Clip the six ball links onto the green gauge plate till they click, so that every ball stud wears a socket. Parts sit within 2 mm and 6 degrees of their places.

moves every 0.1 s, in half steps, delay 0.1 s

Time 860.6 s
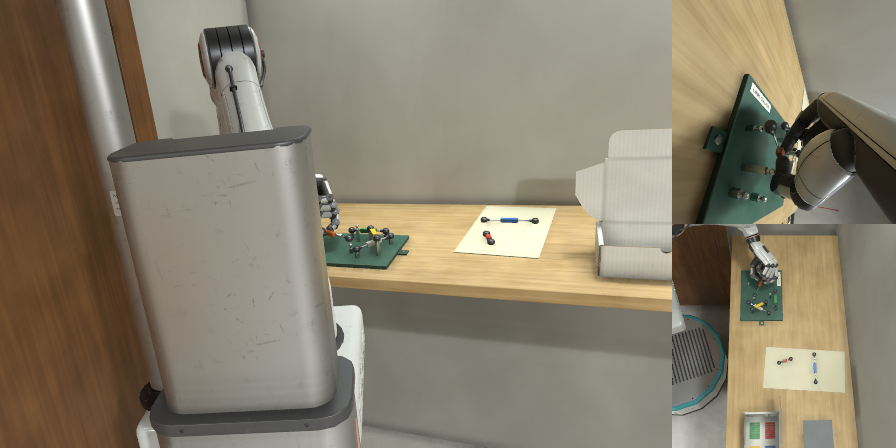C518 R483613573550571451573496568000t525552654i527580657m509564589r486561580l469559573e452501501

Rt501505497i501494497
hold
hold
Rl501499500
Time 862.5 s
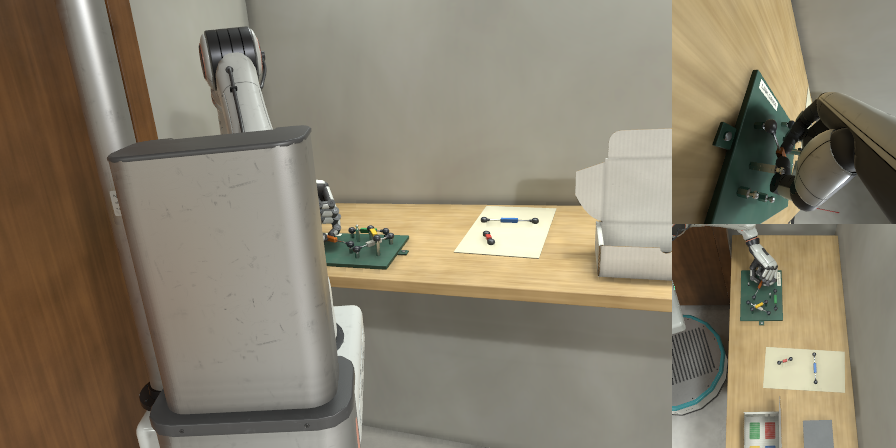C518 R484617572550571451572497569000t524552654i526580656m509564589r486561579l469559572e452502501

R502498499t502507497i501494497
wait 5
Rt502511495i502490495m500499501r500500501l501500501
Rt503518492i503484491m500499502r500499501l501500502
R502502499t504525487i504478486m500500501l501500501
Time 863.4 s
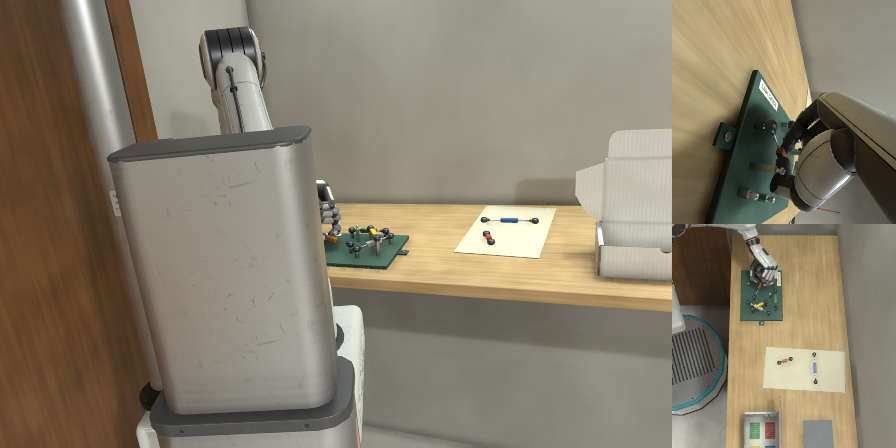C518 R484617572550571451572497569000t524551654i526580656m509564589r486561579l469559572e453502501

R502508499t504527485i504476484r500500499
R502512499m500500499
R502516499l500500499
R502520499i505475484m500500499
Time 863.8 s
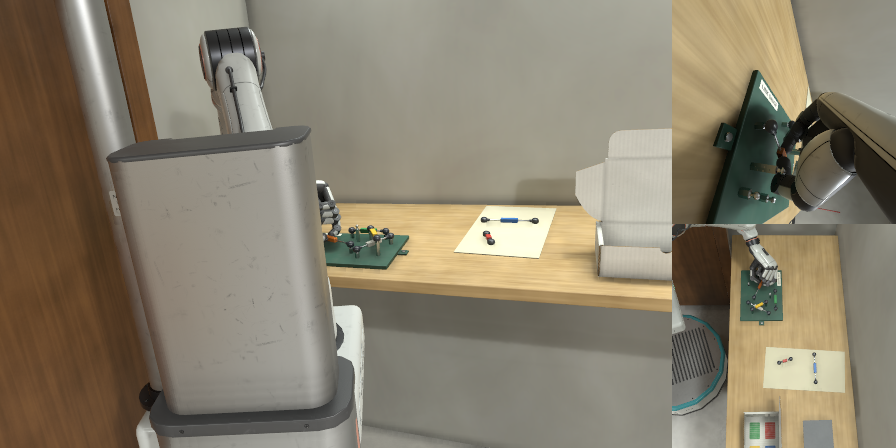C518 R484617572550571451572497569000t524552654i526580656m509564590r486561580l469559573e452502502

R502524499
R502528499
R503530498
R504498499498500501500
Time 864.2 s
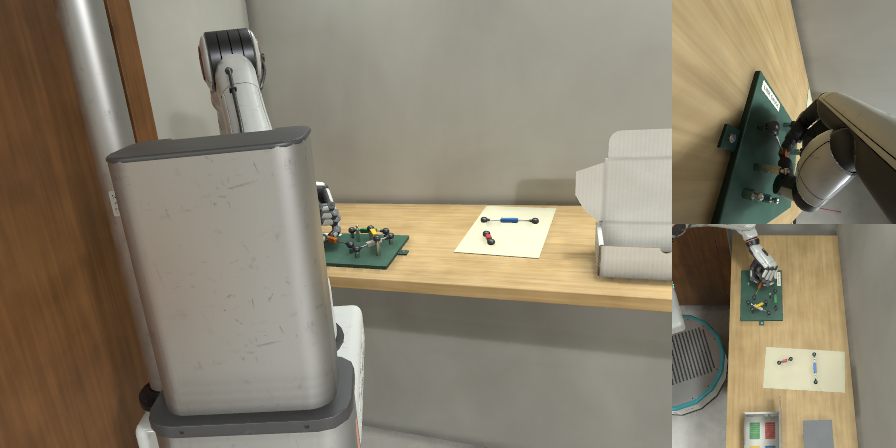C518 R483618572550572452573496569000t520552653i526580656m509564589r486561580l469559572e452503502

hold
R503498498
hold
hold
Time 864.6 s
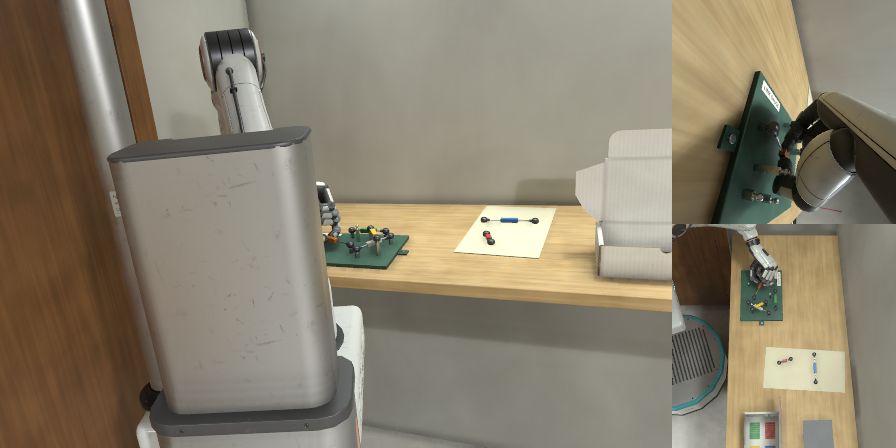C518 R484618572550572451573497569000t521552654i526579657m509564589r486561580l469559572e452502502

hold
R503496498
R503494498
hold
R503494498500498500500
hold
R503496498500500500500
hold
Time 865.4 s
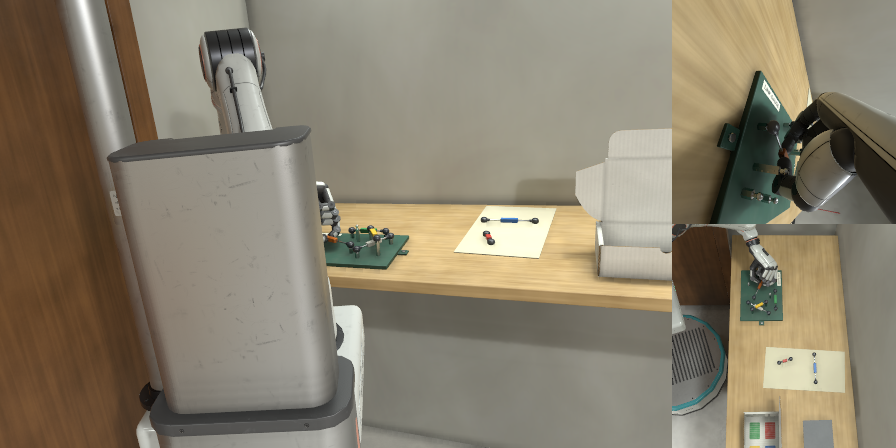C518 R484618572550571451572497569000t522552654i527579657m509564589r486561580l469559572e452502502

hold
Rt502514493i502487492
Rt500501500i500499500
Rt500499500i500501500
R503492498t500498500i500502500
R507484496t500498500i500502500
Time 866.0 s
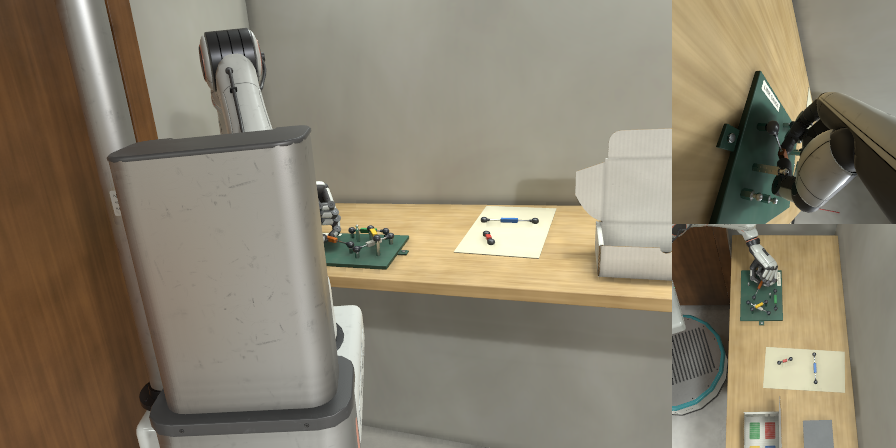C518 R484618572550571451572497569001t522550654i526581657m509564589r486561580l469559572e452502502

R512474497500502500500t500497500i500502500
R524466496500506500500i500504500m500499502r500499501l500499501
R542462494501510502500t501499500i499504499m500499508r500499502l501498505
R570462490504518502500t502500500m500499508r500497509
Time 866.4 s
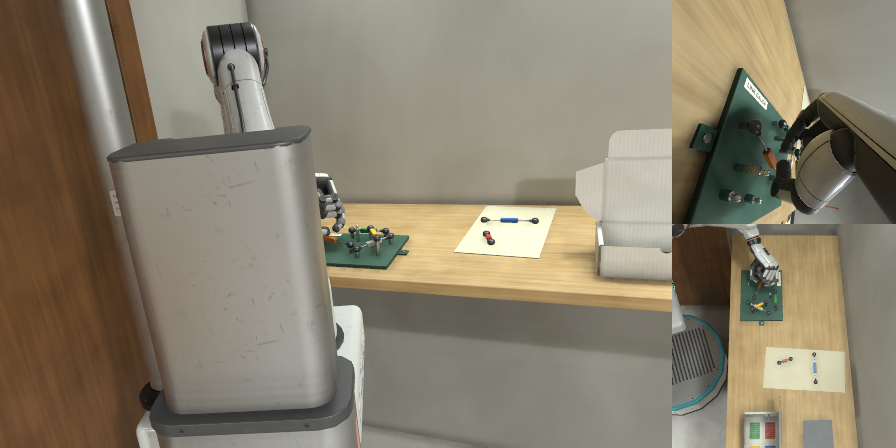C518 R487612572549571449574497567005t522547654i526584657m509563590r486560580l468558573e454500500

R595464488508524502500t502499501i499502500m500500509r500498506l501498508
R611472487509528503500t501498500i499502500m500500503r500499504l501499505
R619478484509528503500m500500503r500500503l500500504
R622488485508528502500m500500503l501500502
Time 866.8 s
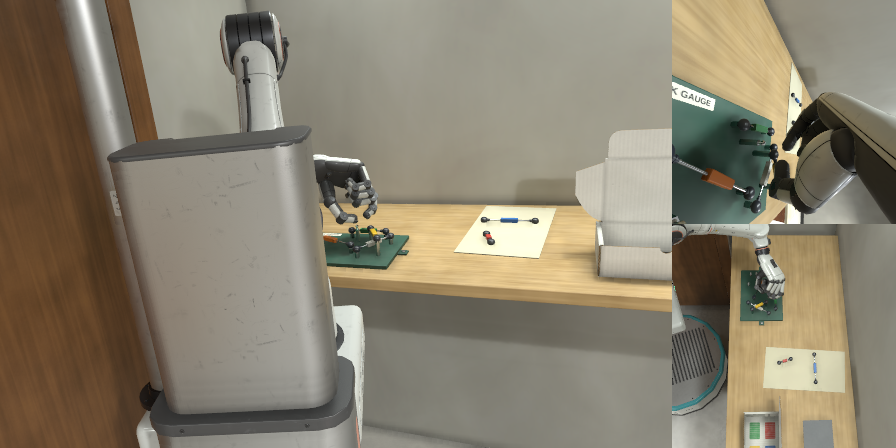C518 R508605569536576446586496551007t524546654i525587657m509562599r486558587l469556581e463497498

R620494486504530499500t501500500r500500503l501500503
R619498484503530501500m500500503r500500503
R619502484504528499500m500500503r500500503
R621506483504528499500r500500503l500499501
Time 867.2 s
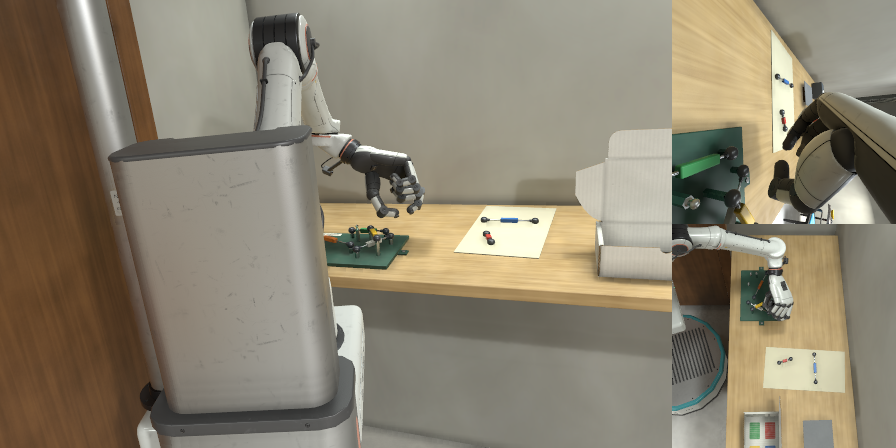C518 R533605566521578442595496530008t524546654i525588657m509562603r486558592l470556584e475499500

R619512484504526499500m500500502r500499502
R620518486503526498500
R619522484502524499500
R613530486503522501500
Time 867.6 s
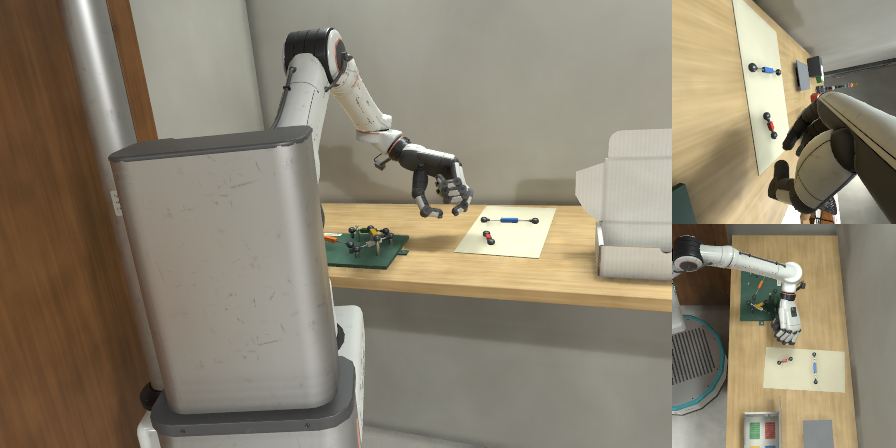C518 R556607563510580441599496512008t525546654i525588657m509562605r486557594l470555585e489506505

R604534487504520499500
R574536489503514498500
R546532494502508496500
R519524497502502496500
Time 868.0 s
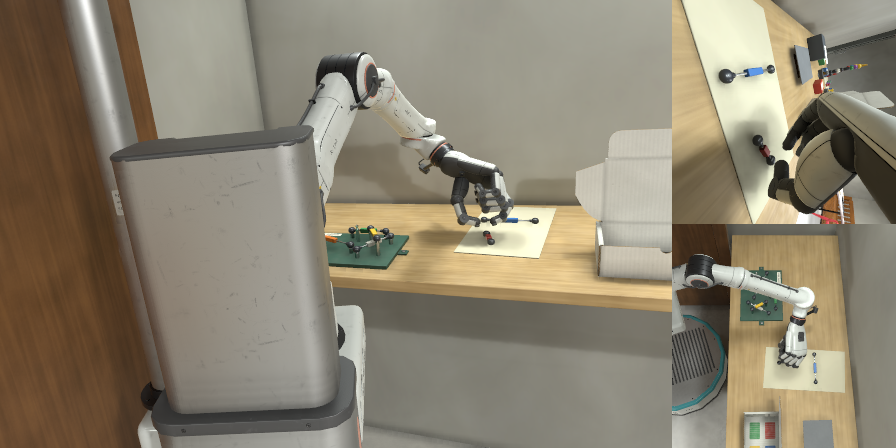C518 R578615560499581442600498495008t525546654i525588657m509562605r486557594l470555585e502518510

R506516498502500496500
hold
hold
hold
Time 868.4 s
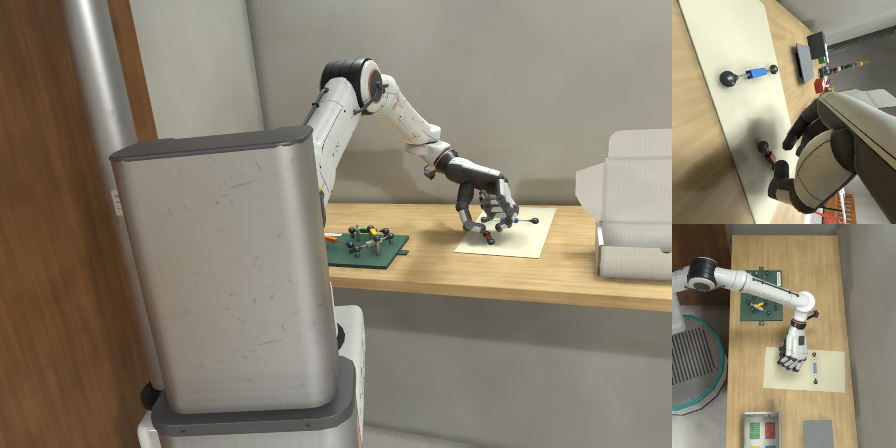C518 R580619560500582442600496494008t525546654i525588657m509562605r486557594l470555585e504521511

hold
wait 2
R496498498
hold
hold
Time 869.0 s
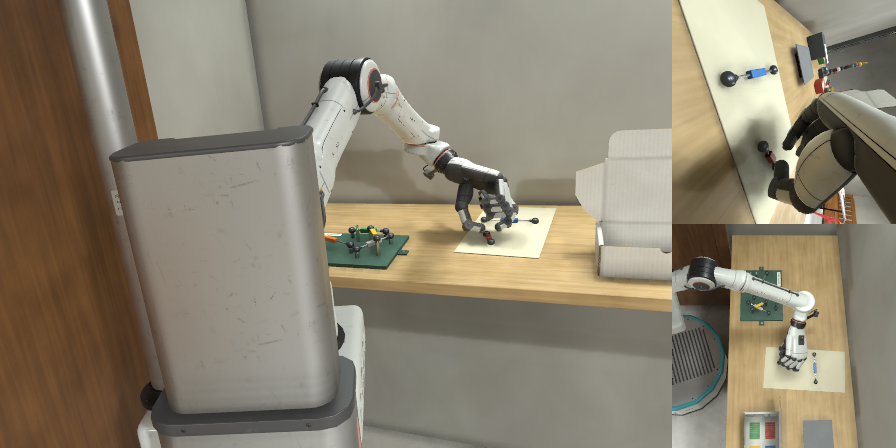C518 R580619560500582442600496494008t525546654i525588657m509562605r486557594l470555585e504520511

hold
R496500498
R493504497501502502500
R496506498
R498508497
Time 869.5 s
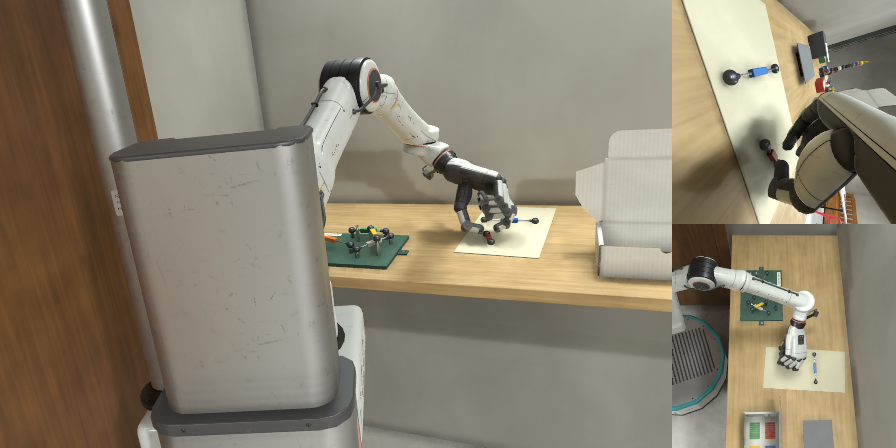C518 R579619560499582443600497494008t525546654i525588657m509562605r486557594l470555585e503520511

R499508498
R499506498502500499500
R499506498
R499506498
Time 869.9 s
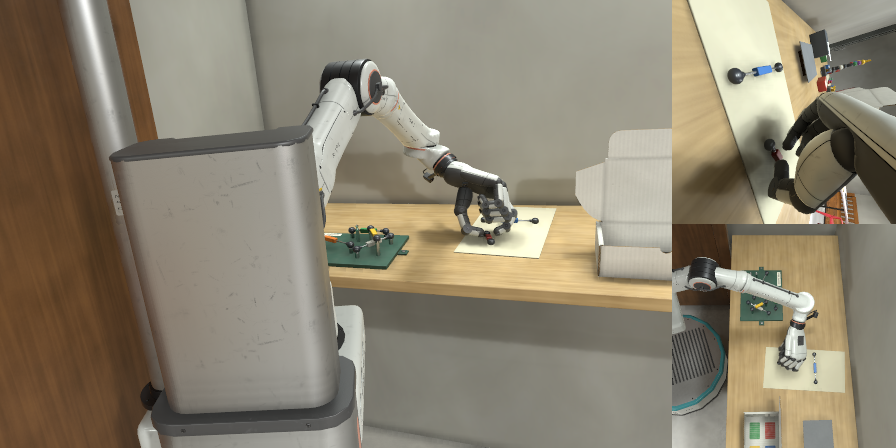C518 R579621560499582443600497493008t525546654i525588657m509562605r486557594l470555585e504521512

R499506498
R499506498
R499508498
R499508498
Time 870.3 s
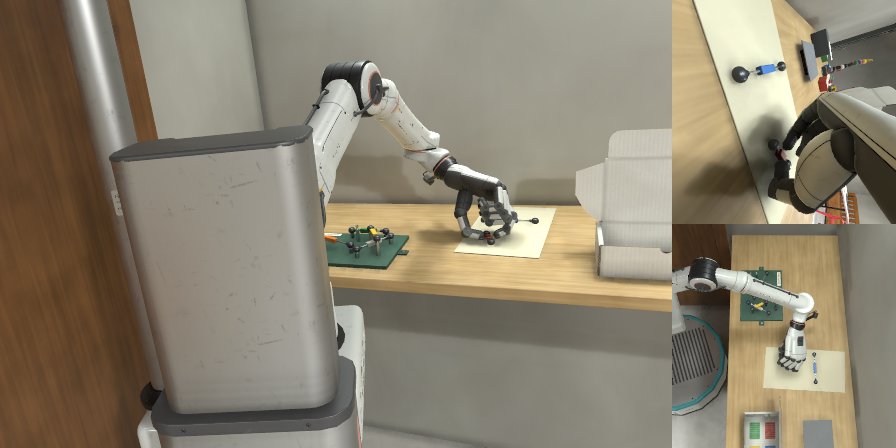C518 R579623560499582443600497493008t525546654i525588657m509562605r486557594l470555585e504522512

R499498498t500504501i500495500
Ri501495500
Ri501495500
Rt501503500i501495500
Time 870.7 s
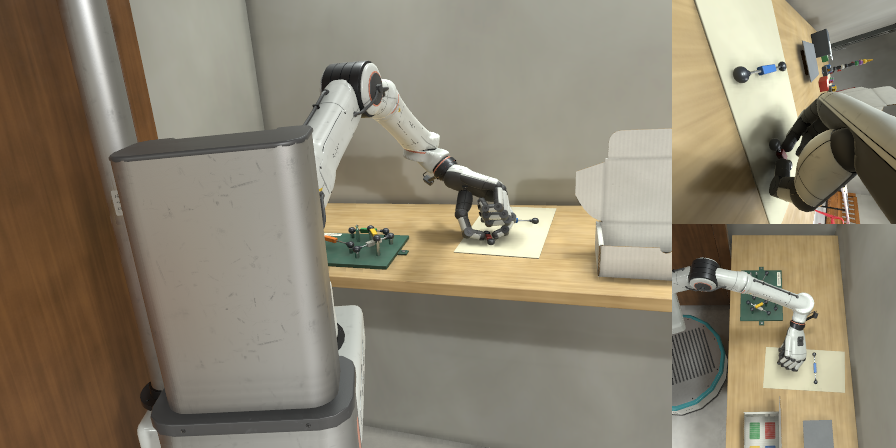C518 R579623560499582443600497493003t524549655i525584657m509562605r486557594l470555585e504522512

Ri500495500
Rt500503500i500495500
Rt500501499i500498499
R498498497t501506496i501494496m500500497r500501497l501501497
Rt502511494i502489493m500499495r500500496l501501496
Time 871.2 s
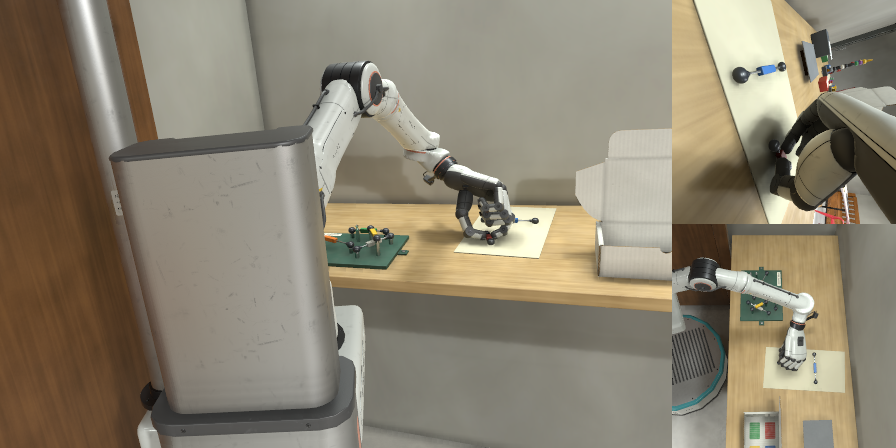C518 R579623560499582443600496493000t524550655i526581657m509562605r486557594l470555585e504522512

R499496498t502509496i502491495r500500496
Rt501504498i501496498m500500495r500500496l501501496
Rm500500495r500500496
Rm500500496r500500496l501501497
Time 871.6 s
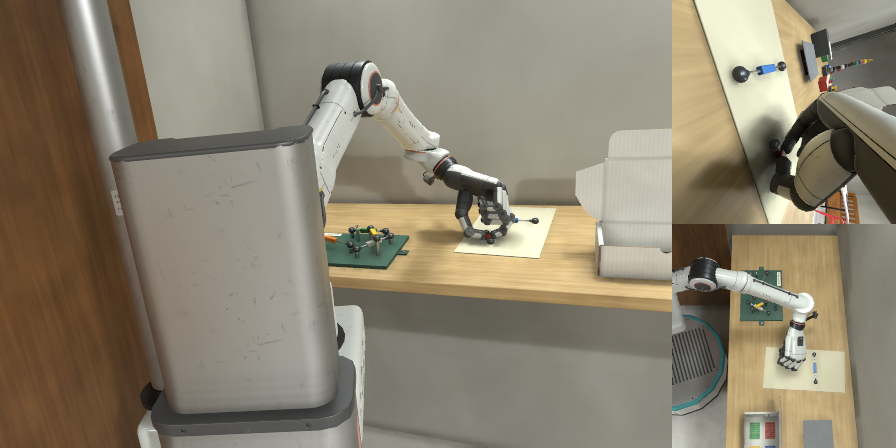C518 R579623560499582443600497493000t525551654i526580656m509561599r486557588l470557579e504522512

Rm500500496r499501496l500501497
R493490497m500500496r499501496l500501497
R486482497498496501500
R461470499497490502500t500504499m500501496r500501497l500501497
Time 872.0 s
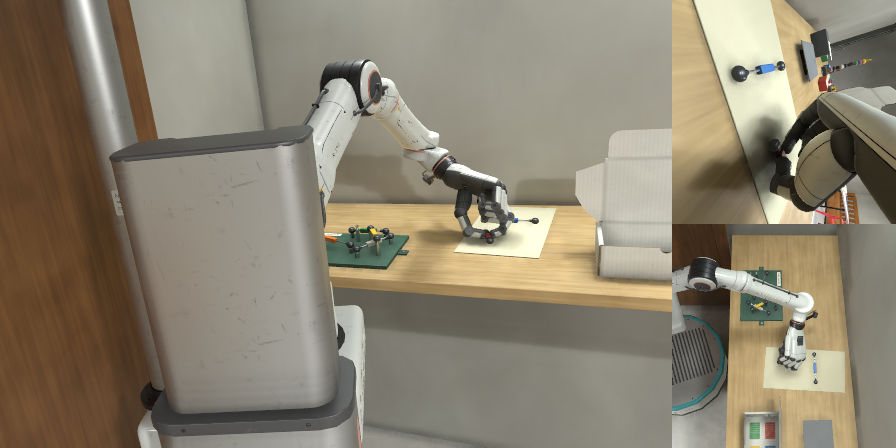C518 R578622560499582443600497494000t525551654i526580656m509561593r486558583l470558575e504521512

R431462500496484501500
R400460501497476499500m500502498r500502498l500501498
R383462500499472498500t501505498i501495498m500502499r500502498
R373464500499468498500
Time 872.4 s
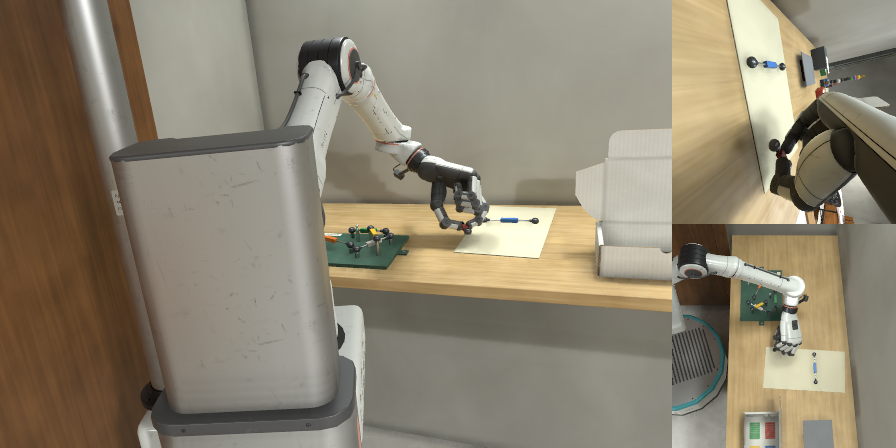C518 R562614561508581442600497509000t524551654i526580656m509563590r486559581l469559573e495511507

R373468500500468500500t501507497i501493497r499502499
R370472499500466500500t501508497i501492497
R372476498501466502500t501509496i501491496
R372480498501466502500t501511496i502490495
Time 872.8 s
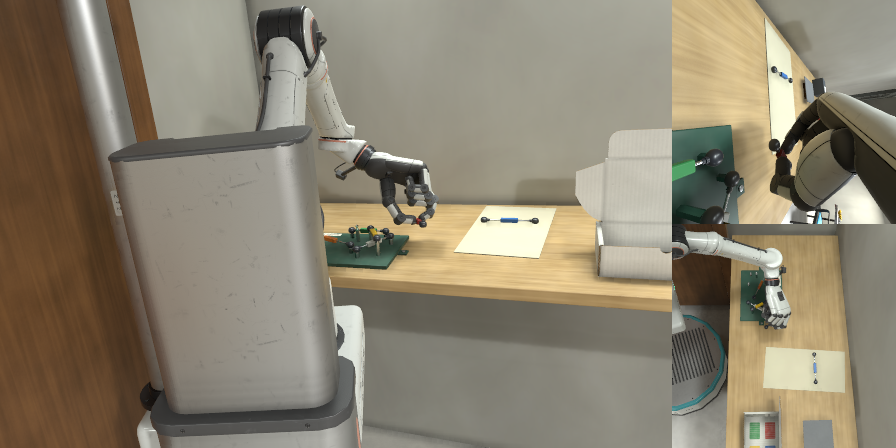C518 R535608561525581446594495535000t524551654i526579656m509564589r485561580l469559572e479497497

R373482500502464503500t501512495i502489494
R371486501502464503500t501513494i502488493
R370490499503464505500
R370496499501462504500
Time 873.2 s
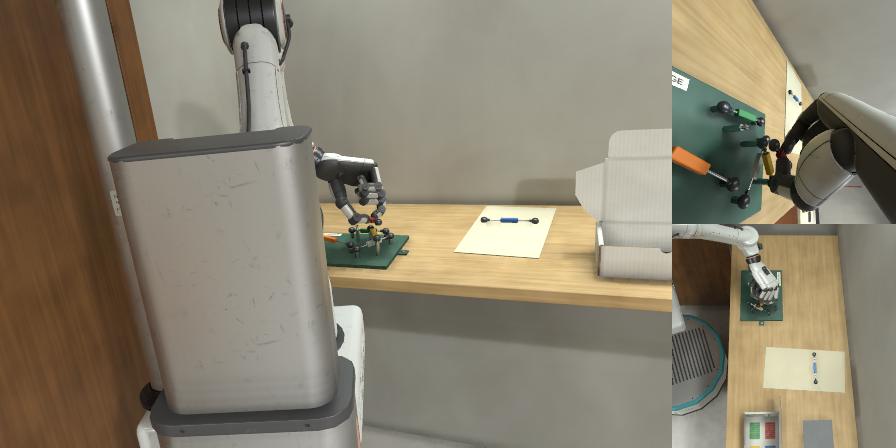C518 R507605562539582457580494560000t524552654i526579656m509564589r485561580l469559572e467489485

R373500500498464504500
R379512501495466503500
R390524500496468505500
R422530501499478506500
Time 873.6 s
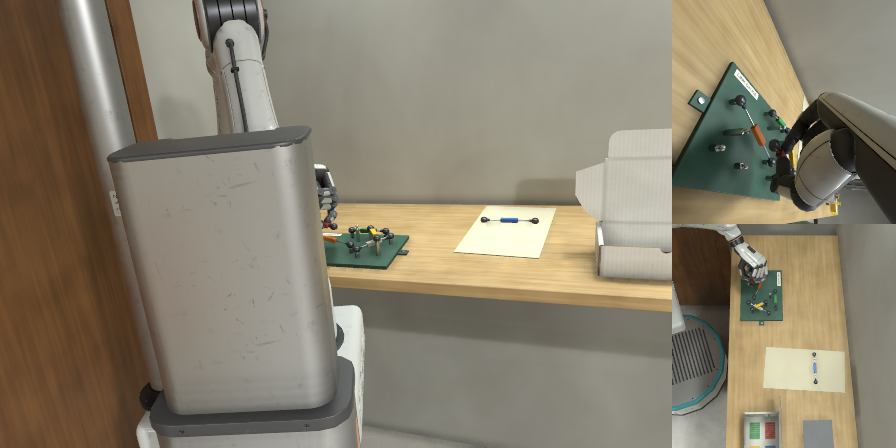C518 R480606563549581468560495580000t524552654i526579656m509564589r485561580l469559572e459486478

R457530500499488506500
R481526500
R494520502501498504500
R498510501t501511495i502489494
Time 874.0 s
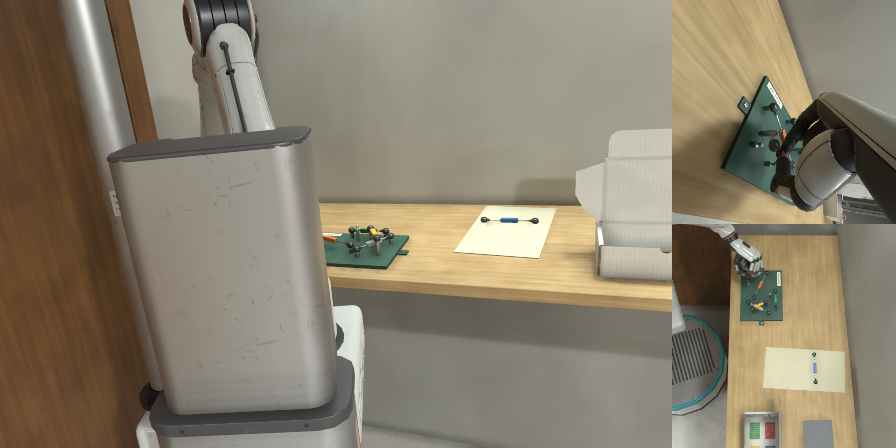C518 R471612563550582472553497585000t524552654i526579656m509564589r485561580l469559572e455487479

R502502499t501507497i501493496m500500499r500501499l500500499
Rt501505498i501495498
Rr500500499
Rl501500500
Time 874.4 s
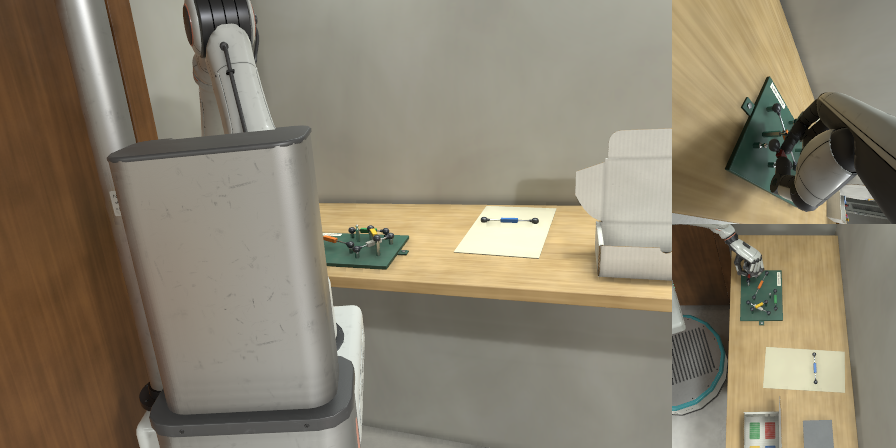C518 R471613563550582472552497585000t524551654i526579656m509564589r486562579l468559572e454488480

hold
R503498498
hold
R503498498
hold
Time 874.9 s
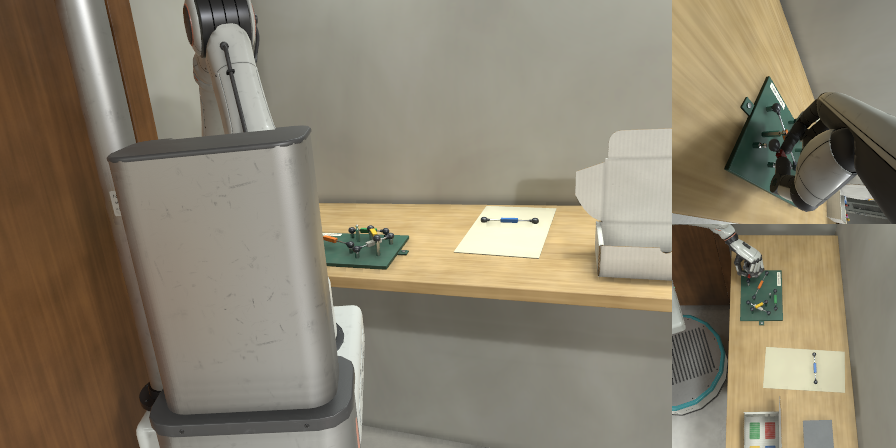C518 R471613563549582472553497585000t524551654i526580657m509564588r486561579l469559572e455487480

hold
R502500499
R502502499
R503504498502502499500
R503506498
R502508499
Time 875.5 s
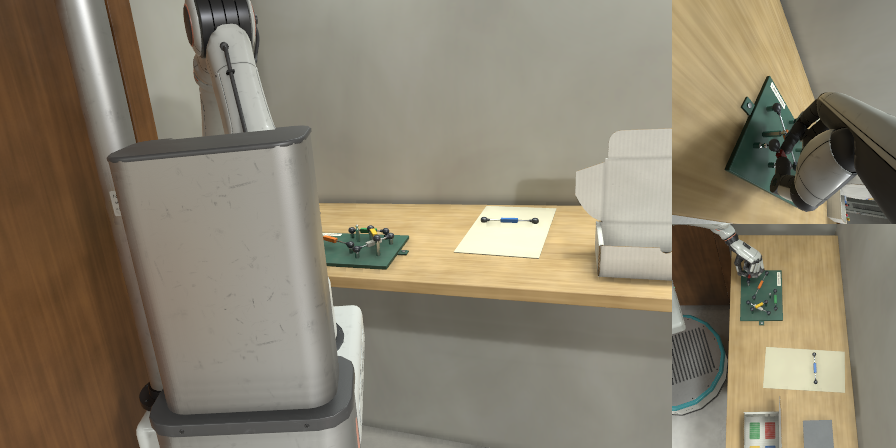C518 R472614563549582472553497585000t524551654i526580657m509564588r486561579l469559572e454488480

R502508499
R502508499
R502508499
R502508499
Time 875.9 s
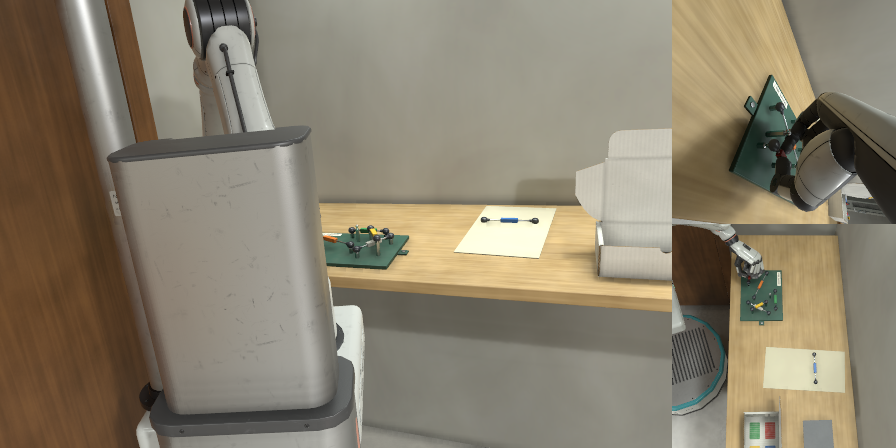C518 R472616563550582472553496585000t524551654i526580657m509564588r486561579l469559572e454489482

R502506499
R501506497
Ri501494497m500500501
R502498499t501507497i501492496
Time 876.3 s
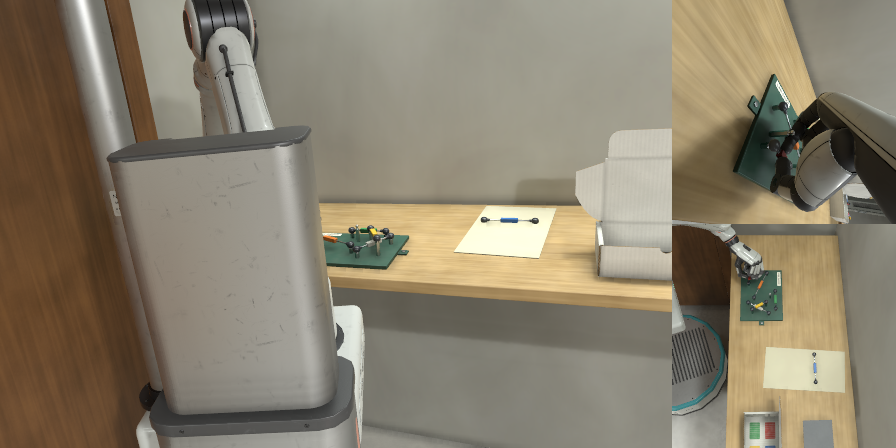C518 R472617563550582473553496585000t524551654i526580657m509564588r486561579l469559572e453489483

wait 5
Rt502510496i502490495
R501500497t502511495i502489494
R501504497t502512495i503488494
R502508499t502515493i503485491
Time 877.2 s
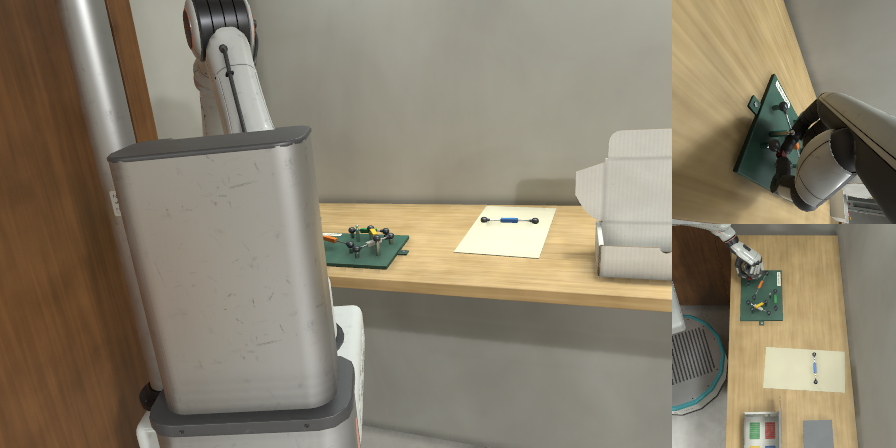C518 R472617563550582473553496585000t524551654i526579656m509564589r486561579l469559572e453489482

R502512499t503518491i504482489
R502516499t504522489i504479487
R503520498t505524488i505477485
R502524499t506527486i506475484
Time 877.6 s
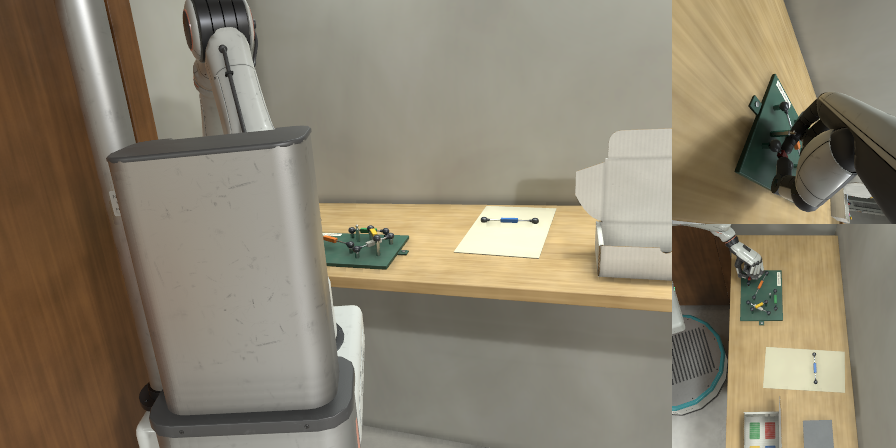C518 R471618563549583473553496584000t523552654i526579656m509564589r486561579l469559572e453489483

R503528498t506527486
R503500501500500500500
hold
R503502498497498499500
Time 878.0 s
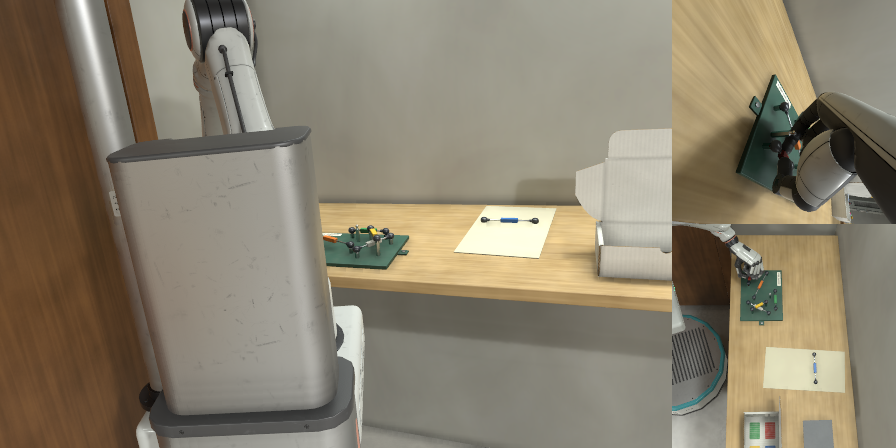C518 R471618563549583473554495584000t522552654i526579657m509564589r486561579l469559572e453489483

hold
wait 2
R503498498
R503494498
hold
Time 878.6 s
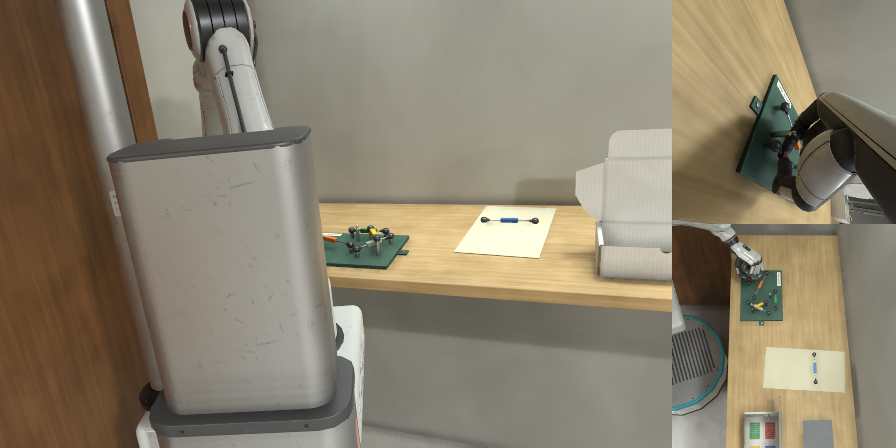C518 R471618563550583473553496585000t522552654i526579657m509564589r486561579l469559572e453489483

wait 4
R503496498t503514493i503486492
Rt499500500i500499500
Rt500499500i500501500
R503492498t500498500i500502500
R508484497t500498500i500502500
R513476498498500501500t500497500i500503500
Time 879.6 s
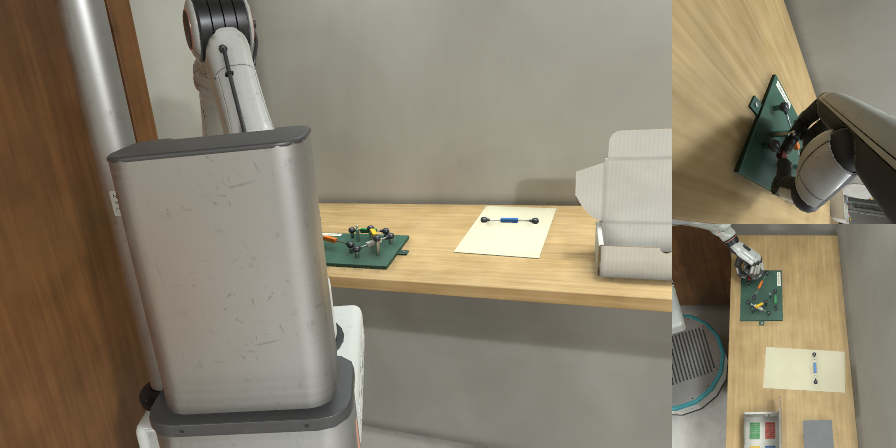C518 R471617563550582473553496585001t522550655i526581658m509564589r486561579l469559572e453489482

R528470503498502501500t501497500i499505499m500498506r500498505l501498505
R549466509499502503500t501499500m500499508l500498504
R579466515501502504500t501500500m500500508r500497510l501497508
R603472519502504506500t501499500i500502500m499500509r500499506l501499505
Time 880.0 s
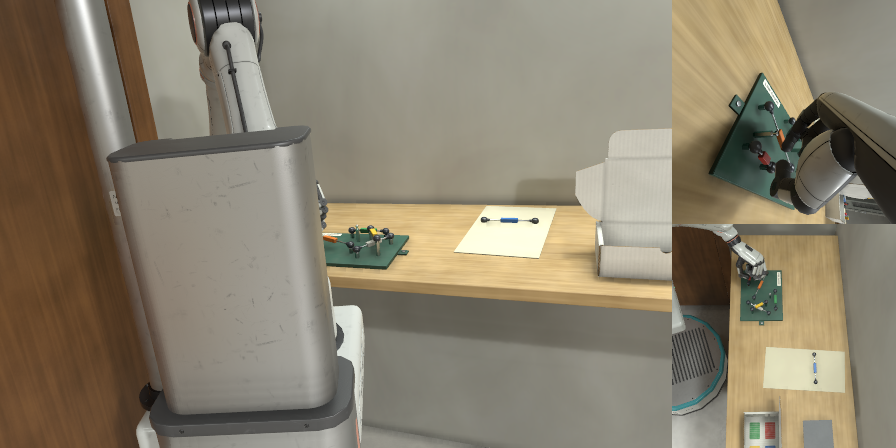C518 R478611564549583472554497584005t523547654i525586657m509562595r486559583l469558575e457487479

R619478520504504507500t501498500m499500503r500500505
R621484521508502504500m500500503r500500503l500500502
R622490523506500501500m500500503r500500503l500500502
R621496521503498501500m500499504r500500503l500500502
